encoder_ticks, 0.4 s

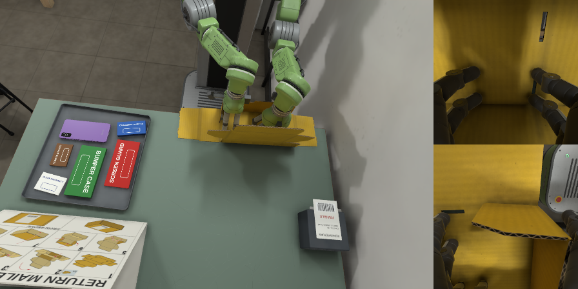R joints -29 3 59 44 50 -134 -104, 497 30 19, 0 0 -100, -100 -4 0, 126, tips 19 -74 147, 18 74 147, -18 74 147, -18 -72 147. L joints -3 4 44 64 126 141 40, 550 173 18, 5 -1 -100, -3 100 -1, 59, tips 18 37 146, 18 -38 146, -18 -38 146, -18 38 146. Torso joints 674. Base. Camera 976 -60 808, -41 6 -91, -7 99 10
1723,2077,2721,2545,2613,525,866,126,19,-74,147,18,74,147,-18,74,147,-18,-72,147,2016,2098,2549,2773,3481,3648,2507,59,18,37,146,18,-38,146,-18,-38,146,-18,38,146,674,0,0,2048

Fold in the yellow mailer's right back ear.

1721,2117,2694,2524,2600,541,857,126,19,-74,147,18,74,147,-18,74,147,-18,-74,147,2014,2096,2529,2782,3496,3621,2524,79,18,43,147,18,-52,147,-18,-38,146,-18,38,146,673,0,0,2048
